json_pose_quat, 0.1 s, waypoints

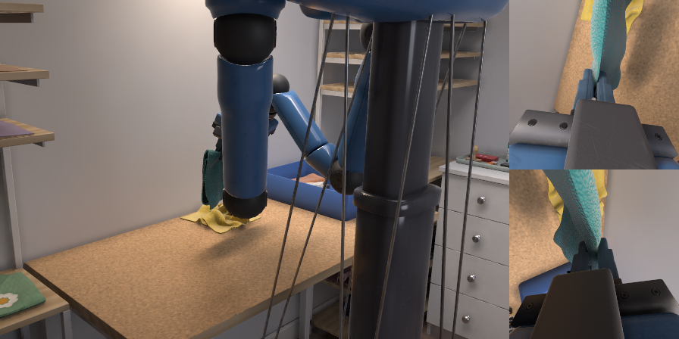R 517 -182 280, 56 -6 -83, 81 24 53, 15. L 477 -43 280, 56 -7 -83, -82 -23 -53, 8. Base. Camera -646 858 615, 71 -65 -26, -67 -74 1
{"right": {"position": [0.517, -0.182, 0.280], "rotation": [0.250, 0.598, 0.745, 0.157], "gripper": 0.015}, "left": {"position": [0.477, -0.043, 0.280], "rotation": [0.155, -0.745, 0.600, -0.248], "gripper": 0.008}, "base": [0.000, 0.000, 0.000]}

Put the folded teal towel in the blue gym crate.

{"right": {"position": [0.517, -0.186, 0.280], "rotation": [0.249, 0.598, 0.745, 0.157], "gripper": 0.012}, "left": {"position": [0.477, -0.047, 0.280], "rotation": [0.157, -0.745, 0.600, -0.245], "gripper": 0.006}, "base": [0.003, -0.032, -0.019]}
